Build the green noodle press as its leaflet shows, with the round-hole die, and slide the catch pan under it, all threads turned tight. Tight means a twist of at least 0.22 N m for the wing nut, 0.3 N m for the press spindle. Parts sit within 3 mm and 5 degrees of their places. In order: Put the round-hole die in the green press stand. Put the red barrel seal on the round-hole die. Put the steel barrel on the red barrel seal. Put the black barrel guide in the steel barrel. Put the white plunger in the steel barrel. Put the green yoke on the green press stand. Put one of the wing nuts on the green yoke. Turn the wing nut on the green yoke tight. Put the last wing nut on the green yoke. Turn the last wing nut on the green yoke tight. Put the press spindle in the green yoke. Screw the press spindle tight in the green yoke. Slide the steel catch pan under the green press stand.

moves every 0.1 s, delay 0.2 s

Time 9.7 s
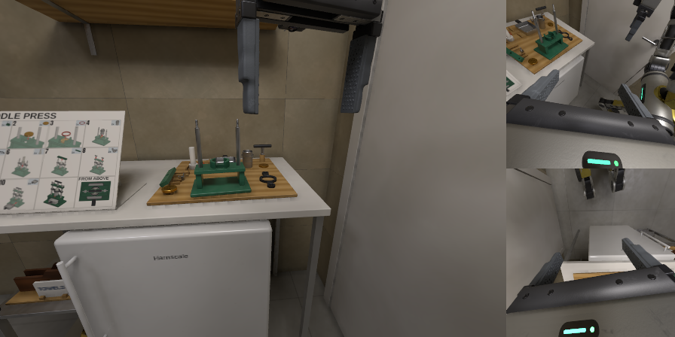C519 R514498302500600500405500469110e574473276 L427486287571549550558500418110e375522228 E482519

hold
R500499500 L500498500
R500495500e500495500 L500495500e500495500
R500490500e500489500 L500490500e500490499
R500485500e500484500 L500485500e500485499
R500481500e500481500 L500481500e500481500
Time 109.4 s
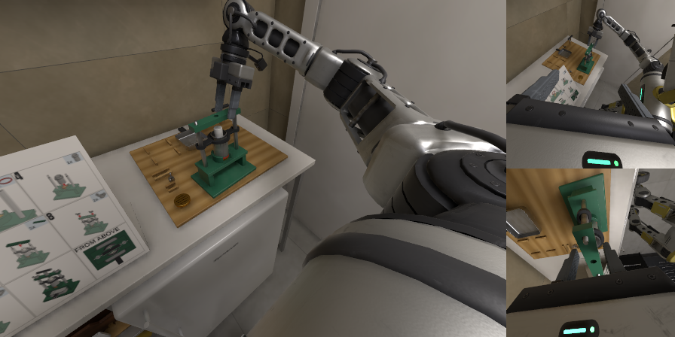C543 R479556371476594477571500430045e547528344 L408475255544549575586500449110e386512181 E458543

R465486503513493500500
R456500504517492499500
R458507504519492499500
R464511502519492499500
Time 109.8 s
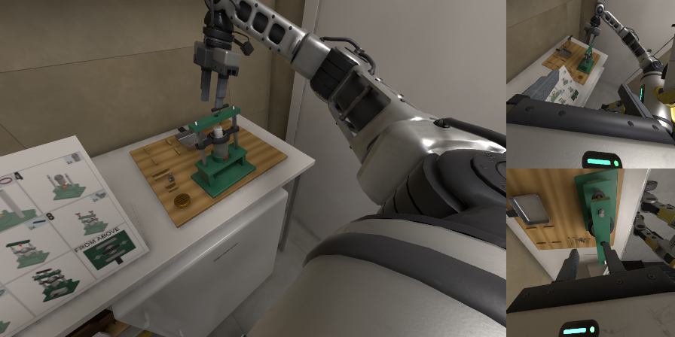C543 R466550372478597490578512438045e536524344 L408475255544549575586500450110e386512181 E458543

R468512500520491500500
R467515496519489499500
R465520491517486498500
R465525484514483497500
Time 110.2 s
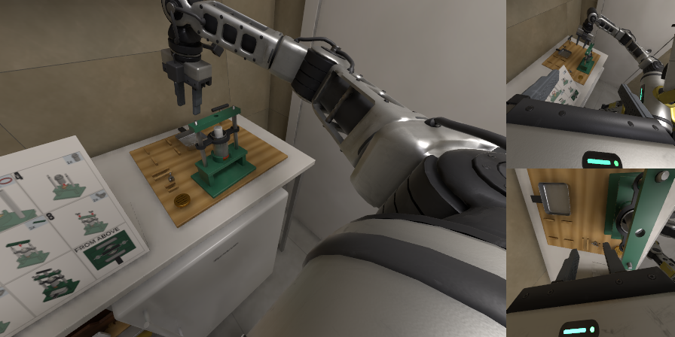C543 R451555372479597515585526455045e528525343 L408475255544549575586500449110e386512181 E458543

R468530477511481495500
R473533473509482491500
R478535472511484488500
R483538476513486487500
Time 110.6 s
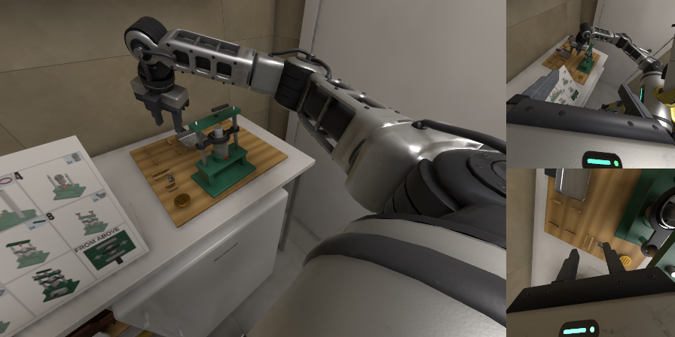C543 R438567363481595527596524484045e519528341 L408475255544549575586500449110e386512181 E458543

R488542481514488487500
R492543487513491489500
R495543492511493492500
R498538497508495495500
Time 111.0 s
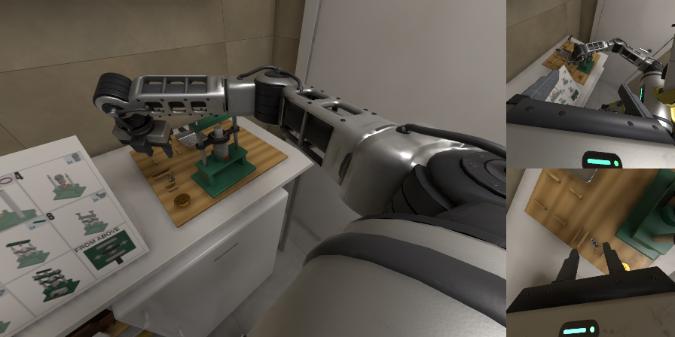C543 R432585354493590543600506504045e508534337 L408475255544549575586500449110e386512181 E458543

R500530499505497497500
R500519500502498499500
R500509500
hold
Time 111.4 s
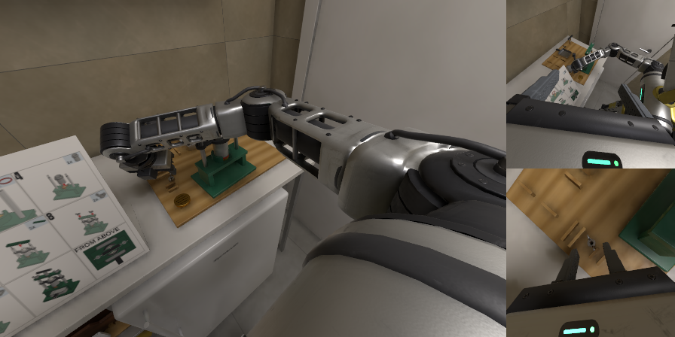C543 R431598353495587550599500510045e505540335 L408475255544549575586500449110e386512181 E458543

hold
hold
R499505504500500500491
R499512508
R499516509500500499500
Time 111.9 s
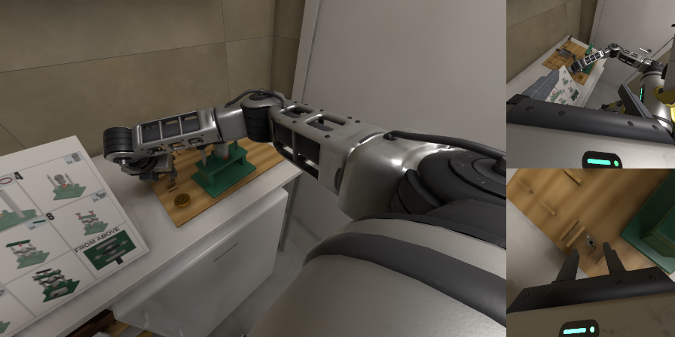C543 R431599354494587550599500511040e505540335 L408475255544549575586500449110e386512181 E458543

R499516509
R499514508
R500510506
R500505503
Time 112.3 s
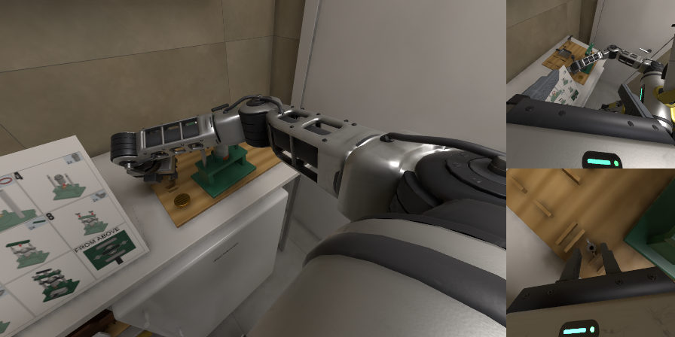C543 R431606358495587550599499510036e504543334 L408475255544549575586500449110e386512181 E458543

hold
hold
hold
R500500500500500500464
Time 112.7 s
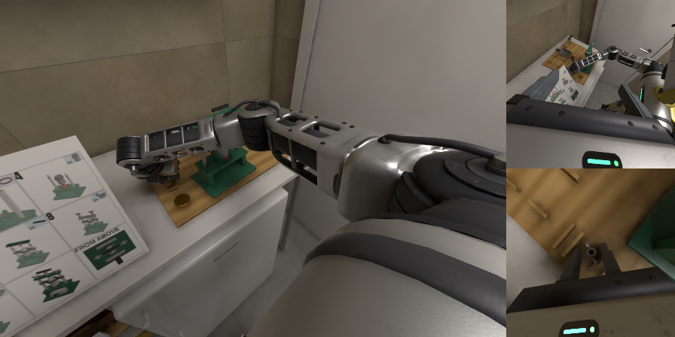C543 R431607359495587550599500511036e504544333 L408475255544549575586500449110e386512181 E458543

hold
hold
hold
R500492500
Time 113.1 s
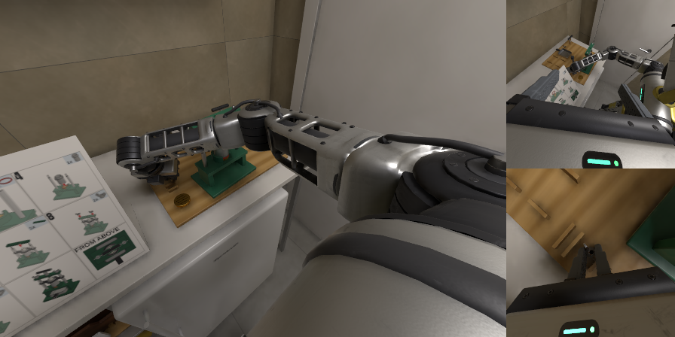C543 R431607359495587550599500511017e504544333 L408475255544549575586500449110e386512181 E458543

R500477500500498500500
R500461500500495500500e507478508 L500500500
R502451500500492500500e510473510
R503447499500489500500e517471511
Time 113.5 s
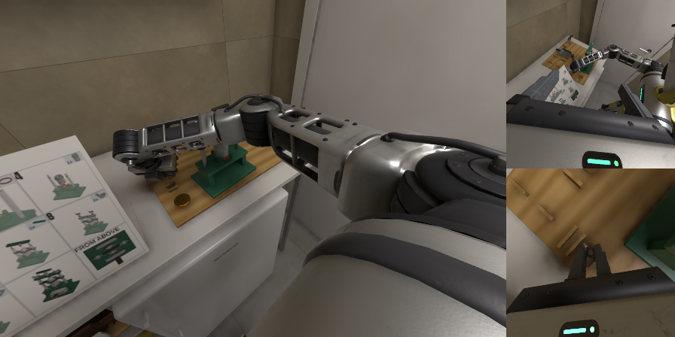C543 R431599359493587549599500514017e506539335 L408475255544549575586500449110e386512181 E458543

R505447499500486500500
R508447499500484500500
R512448498500482500500
R517451497500481500500
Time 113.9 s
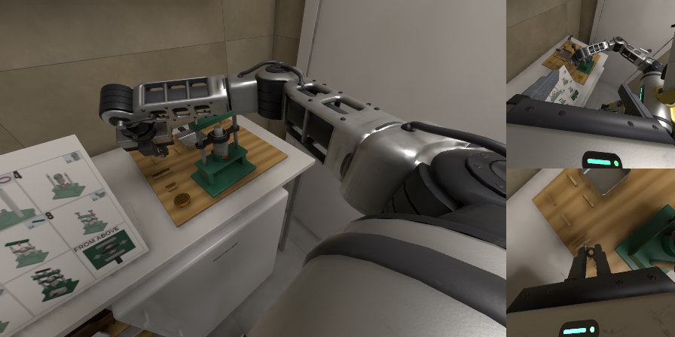C543 R433575358483586547594500533017e514527340 L408474255544549575586500449110e386512181 E458543

R524454497500481500500
R531459497500482499500
R539466497500485499500
R542474496500488500500
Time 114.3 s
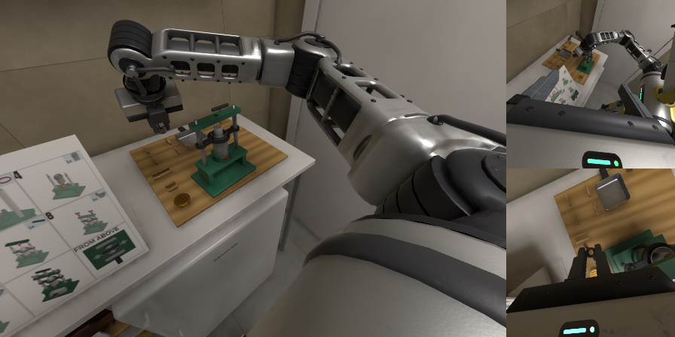C543 R443555357471586541581500558017e530519343 L408474255544549575586500449110e386512181 E458543

R541480496499491500500
R533490497499493499500
R522502499
R512508499500498500500
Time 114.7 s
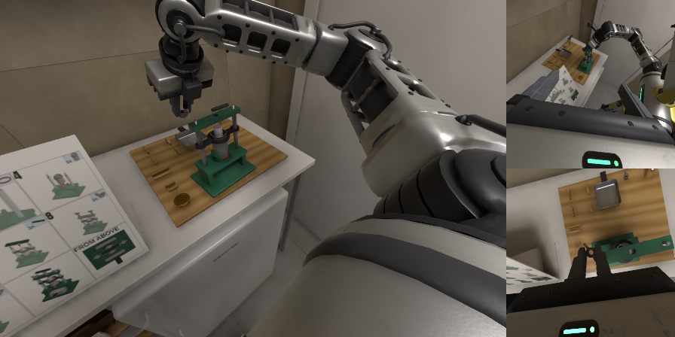C543 R460546355465586536572500570017e548518343 L408474255544549575586500449110e386512181 E458543

hold
hold
hold
hold
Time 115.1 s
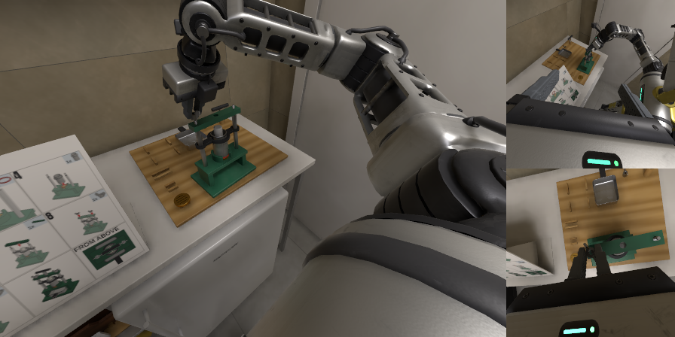C543 R463548355464586536570499571017e552520343 L408475255544549575586500449110e386512181 E458543

R500500501
R500501501
R500501501
hold
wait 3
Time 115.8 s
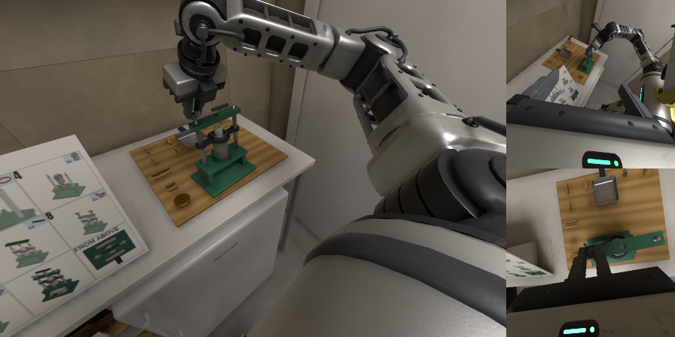C543 R463549355464586536570500571017e552520343 L408474255544549575586500449110e386512181 E458543

R501501501500498499500
hold
hold
R500502500
R500504500
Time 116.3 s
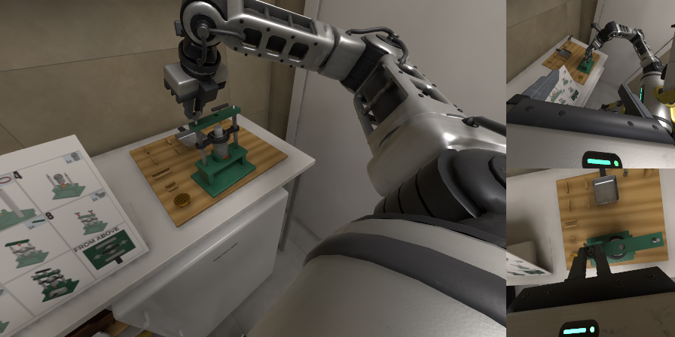C543 R463549356464587535569499572017e552520343 L408474255544549575586500449110e386512181 E458543

R500505500
R500505500
R500504500
R500502500
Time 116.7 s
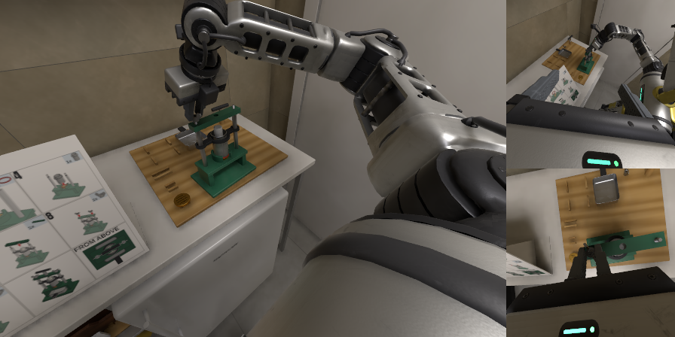C543 R463551356464587535569499572017e552521343 L408474255544549575586500449110e386512181 E458543

hold
hold
R500501500500500500535
hold
hold
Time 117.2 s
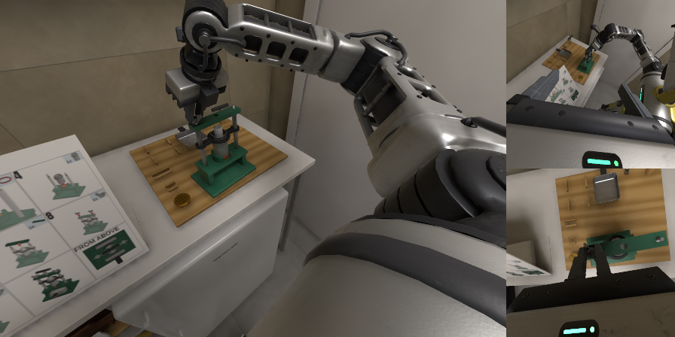C543 R463551355464587535569499572031e552521343 L408475255544549575586500449110e386512181 E458543

hold
R500500501497500497500
R500500501492500492500
R500499500489500489500e480491502
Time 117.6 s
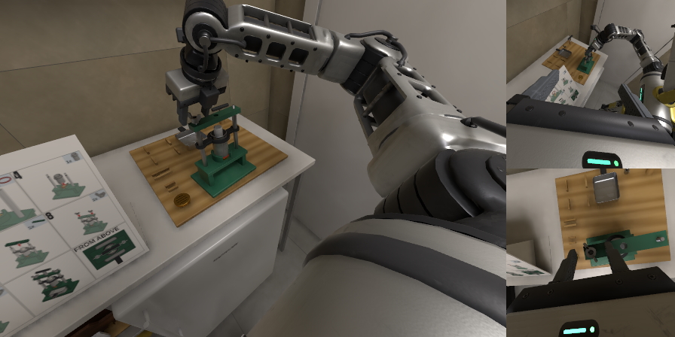C543 R463551356467589532569499572052e551521343 L408474255544549575586500449110e386512181 E458543

R500498500488500488500
R501498501488500487500
R501499501487500487500
R501498502488500487500
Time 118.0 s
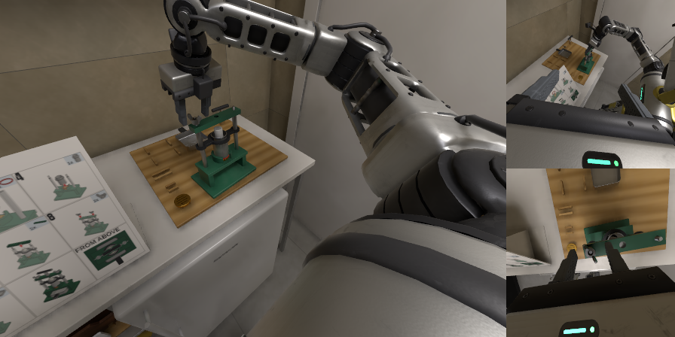C543 R463551356485598515569499573052e542518344 L408475255544549575586500449110e386512181 E458543

R501498503488500487500
R500498507490500491500
R498499514495500496500
R501500520
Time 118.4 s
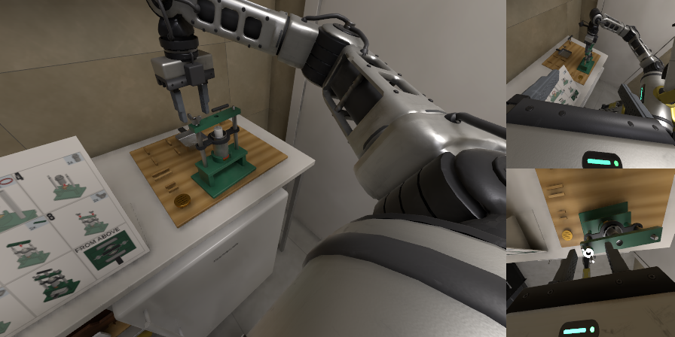C543 R464551358499600500569500573052e532516343 L408475255544549575586500450110e386512181 E458543

R507500522
R514500517
R522501508
R526501496
